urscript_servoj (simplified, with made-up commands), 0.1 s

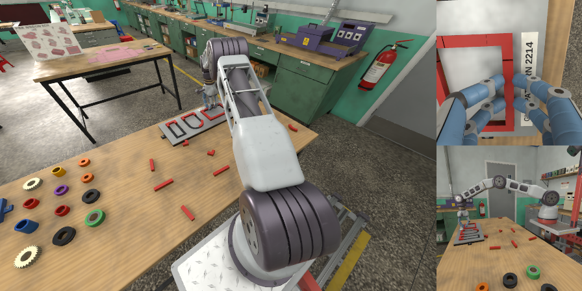R joints 24 67 50 -1 64 -24, 970 -309 32, -1 -2 -100, 100 1 -1, 8, tips 18 -12 146, 18 12 146, -18 12 146, -18 -12 147. Torso joints 423. Base. Head -36 47. Camera 270 143 574, 55 -40 -74, -59 -81 0
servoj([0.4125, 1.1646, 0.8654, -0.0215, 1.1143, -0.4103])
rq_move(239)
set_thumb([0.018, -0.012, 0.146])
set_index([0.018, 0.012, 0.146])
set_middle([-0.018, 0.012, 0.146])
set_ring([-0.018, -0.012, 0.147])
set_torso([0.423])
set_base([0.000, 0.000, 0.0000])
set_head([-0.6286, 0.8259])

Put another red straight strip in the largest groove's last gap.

servoj([0.4124, 1.1649, 0.8670, -0.0215, 1.1117, -0.4100])
rq_move(234)
set_thumb([0.018, -0.014, 0.146])
set_index([0.018, 0.013, 0.146])
set_middle([-0.018, 0.013, 0.146])
set_ring([-0.018, -0.013, 0.147])
set_base([0.000, 0.000, -0.0003])
set_head([-0.6267, 0.8261])
